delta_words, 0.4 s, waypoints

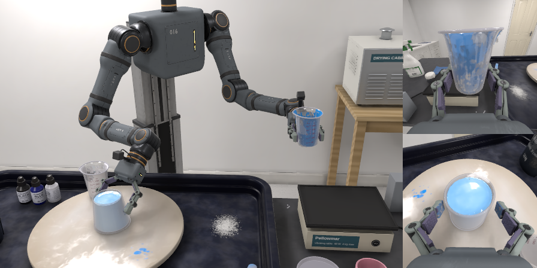R -283 657 919, -43 57 -70, -85 0 52, 106. L 305 516 1057, -4 -2 -100, -100 3 4, 64. Camera 748, -1 43 90, 100 3 0

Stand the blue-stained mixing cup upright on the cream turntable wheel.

R right 38 up 43 away 48 ccw 2 L right 0 close 5
